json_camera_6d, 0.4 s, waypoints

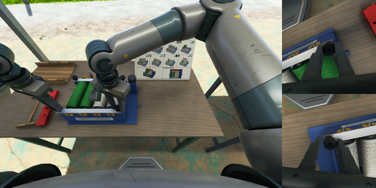R -105 63 480, 0 62 79, -94 -28 22, 37. L -391 62 479, 0 61 79, -96 -23 18, 27. Base. Head 0 52. Camera 566, 0 -61 -79
{"right": {"position": [-0.105, 0.063, 0.480], "rotation": [-0.353, 0.736, -0.578, -0.935, -0.279, 0.216], "gripper": 0.037}, "left": {"position": [-0.391, 0.062, 0.479], "rotation": [-0.285, 0.759, -0.585, -0.958, -0.225, 0.175], "gripper": 0.027}, "base": [0.000, 0.000, 0.000], "head": [0.001, 0.909]}

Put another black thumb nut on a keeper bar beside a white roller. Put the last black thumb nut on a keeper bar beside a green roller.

{"right": {"position": [-0.106, 0.063, 0.481], "rotation": [0.659, 0.591, -0.464, -0.752, 0.522, -0.403], "gripper": 0.037}, "left": {"position": [-0.392, 0.063, 0.479], "rotation": [0.718, 0.551, -0.426, -0.696, 0.568, -0.439], "gripper": 0.037}, "base": [0.000, 0.000, 0.000], "head": [0.003, 0.909]}
